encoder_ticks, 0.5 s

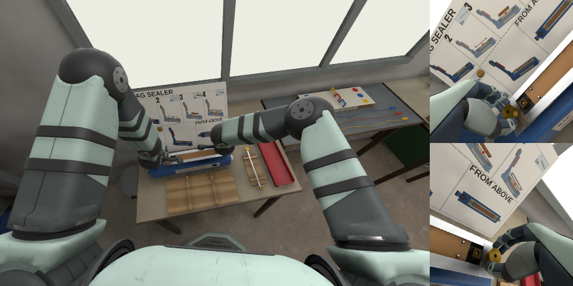R joints 98 -5 50 87 58 26 14, 522 -7 107, -1 1 -100, 98 -19 -1, 21, tips 12 22 104, 20 56 105, 5 57 105, -8 34 55. L joints 117 0 3 120 17 38 23, 456 238 106, -1 0 -100, -96 -29 1, 21, tips 13 -23 105, 20 -56 105, 5 -56 105, -8 -34 55. Torso joints 837. Base. Head 4 57. Camera 125 7 757, 54 4 -84, 7 -100 0
3163,1993,2616,3034,2703,2341,2212,21,12,22,104,20,56,105,5,57,105,-8,34,55,3379,2051,2080,3419,2239,2479,2314,21,13,-23,105,20,-56,105,5,-56,105,-8,-34,55,837,0,0,2048,2093,2696

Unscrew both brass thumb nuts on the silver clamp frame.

3165,2013,2608,3049,2661,2355,2151,4,13,33,102,19,50,104,5,51,104,-9,34,53,3372,2042,2104,3409,2299,2461,2396,3,13,-34,102,19,-51,104,5,-50,103,-8,-34,52,837,0,0,2048,2093,2696
